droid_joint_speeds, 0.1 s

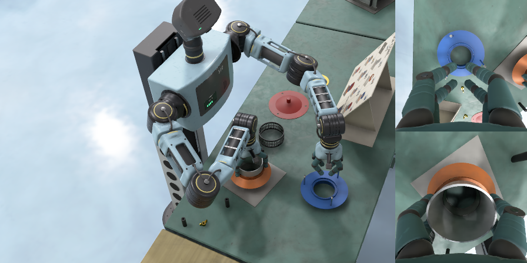R joints 72 33 -95 133 -114 92 49, 287 -66 872, 5 -4 -100, -62 -78 0, 94, tips 19 -54 131, 19 56 132, -19 56 132, -19 -54 132. L joints 78 3 -71 58 -110 98 -105, 552 1 952, 0 0 -100, -92 -39 0, 14, tips 19 15 131, 19 -15 131, -19 -15 131, -19 14 131. Torso joints 696. Base. Camera 885 -961 2292, -45 49 -74, 82 56 -13

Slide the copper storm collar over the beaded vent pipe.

[-0.01, 0.01, -0.01, 0.01, -0.02, -0.01, 0.00, 0.29, 0.004, -0.095, 0.000, -0.010, 0.145, 0.015, -0.010, 0.145, 0.015, -0.010, -0.130, 0.010, -0.04, -0.01, -0.02, -0.01, -0.02, -0.04, 0.00, 0.87, 0.000, 0.000, 0.000, 0.000, 0.000, 0.000, 0.000, 0.000, 0.000, 0.000, 0.000, 0.000, 0.000, 0.000, 0.000, 0.00]
